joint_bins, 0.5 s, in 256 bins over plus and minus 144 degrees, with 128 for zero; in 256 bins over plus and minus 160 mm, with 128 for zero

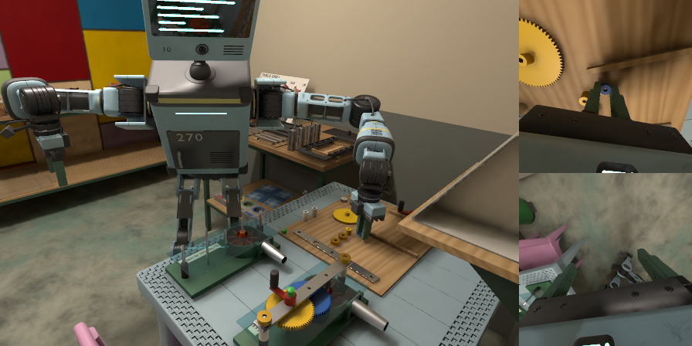R joints 143 81 -100 125 -81 97 -82, 394 -388 932, 1 0 -100, -81 -58 -1, 110. L joints 125 77 -113 97 88 -70 -58, 460 501 748, 0 0 -100, 98 21 0, 18. Torso joints 338. Base. Camera 1263 96 1308, -91 9 -40, 9 100 2

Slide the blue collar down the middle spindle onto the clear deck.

128 128 128 128 128 128 128 255 132 122 130 136 128 123 129 24 128 128 128 128
